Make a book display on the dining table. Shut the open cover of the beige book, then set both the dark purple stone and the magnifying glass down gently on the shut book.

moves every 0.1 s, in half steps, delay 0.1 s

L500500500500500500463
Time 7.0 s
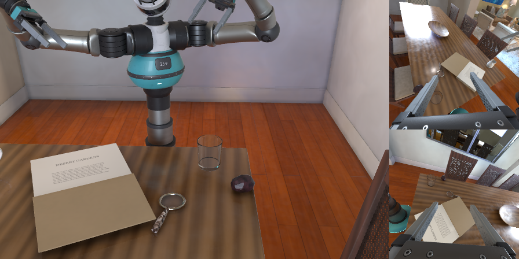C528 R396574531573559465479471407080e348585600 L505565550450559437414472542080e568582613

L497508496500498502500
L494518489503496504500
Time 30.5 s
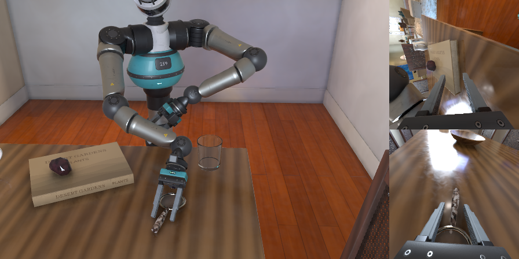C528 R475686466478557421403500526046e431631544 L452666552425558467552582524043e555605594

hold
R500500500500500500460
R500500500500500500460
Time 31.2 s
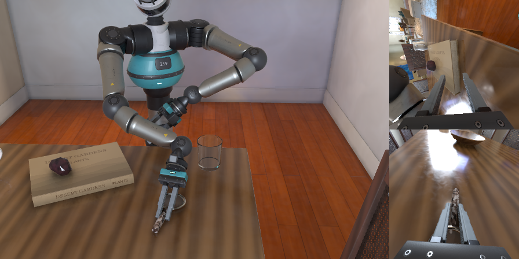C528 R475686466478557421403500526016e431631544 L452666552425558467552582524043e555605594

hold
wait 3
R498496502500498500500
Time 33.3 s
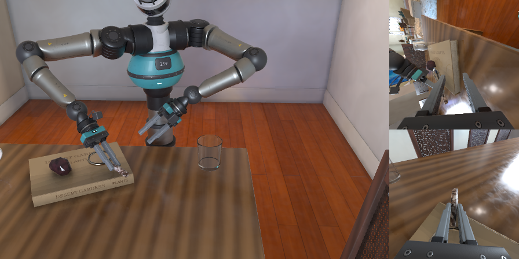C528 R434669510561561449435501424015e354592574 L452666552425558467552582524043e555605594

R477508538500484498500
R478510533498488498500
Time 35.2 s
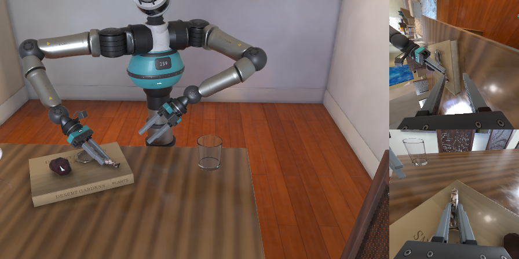C528 R422676528572557460452500412015e348596592 L452666552425558467553582524043e555605594

hold
hold
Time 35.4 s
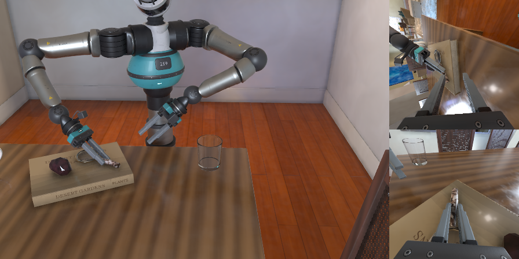C528 R422676528572557461452500412015e348596592 L452666552425558467552582524043e555605594

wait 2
R500500502500500500525
hold
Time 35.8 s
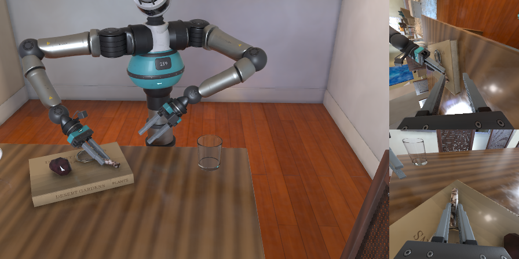C528 R422676528572557461452500412015e349596592 L452666552425558467552582524043e555605594

hold
hold
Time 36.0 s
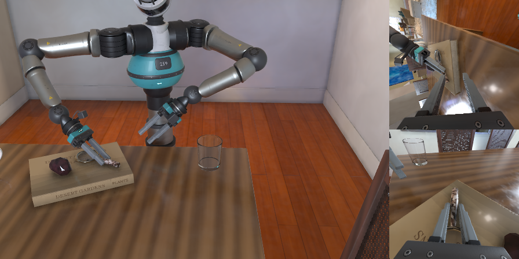C528 R422676528572557461452500412025e348596592 L452666552425558467552582524043e555605594

hold
hold
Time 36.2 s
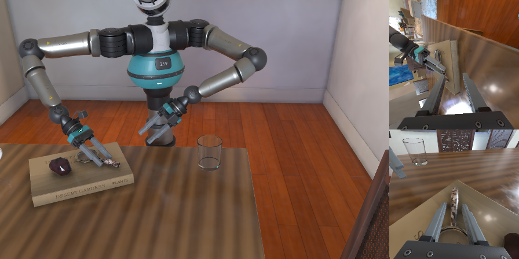C528 R422676528572557461452500412040e348596592 L452666552425558467552582524043e555605594

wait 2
R498496500
R496486501
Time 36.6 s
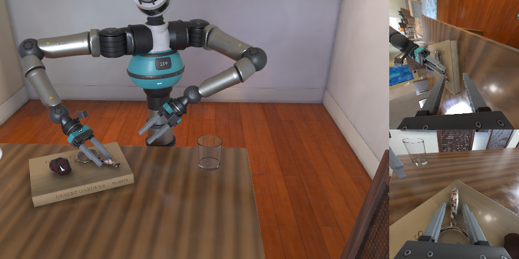C528 R422676528572557461452500412040e348596592 L452666552425558467552582524043e555605594

R491474505
R481458511
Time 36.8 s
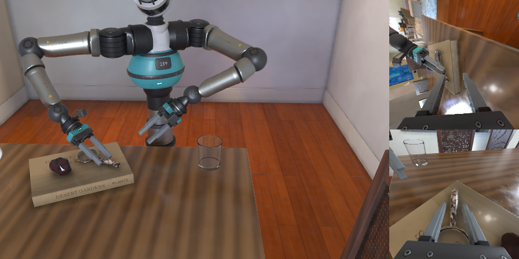C528 R421673528572557461452500412040e348595592 L452666552425558467552582524043e555605594

R476442514
R477432511500502500500
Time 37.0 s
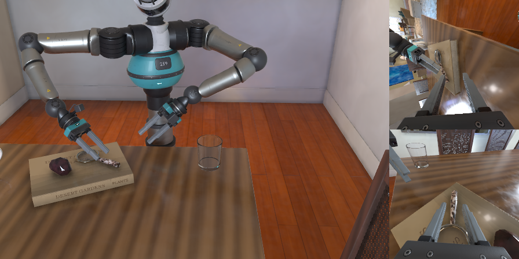C528 R419668530572557461452500412040e348591595 L452666552425558467552582524043e555605594

R485436508
R494454503
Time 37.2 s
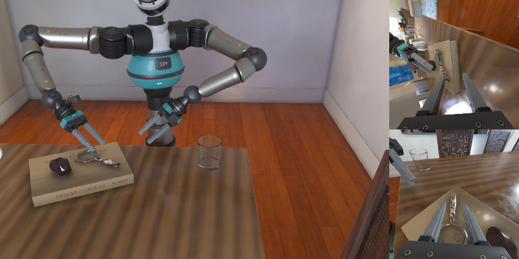C528 R416661531571558460451500413040e348585600 L452666552425558467552582524043e555605594

R500474500
hold
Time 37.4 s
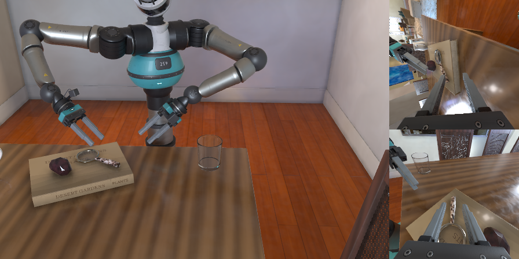C528 R416656531571558460451500413040e348581602 L452666552425558467552582524043e555605594

R500498500
hold
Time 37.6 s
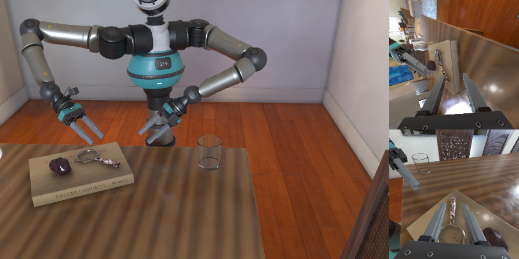C528 R416656531571558460451500413040e348580603 L452666552425558467552582524043e555605594

hold
hold
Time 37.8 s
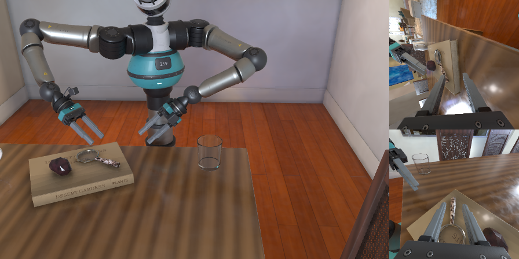C528 R416656531571558460451500413040e348580603 L452666552425558467552582524043e555605594

hold
hold
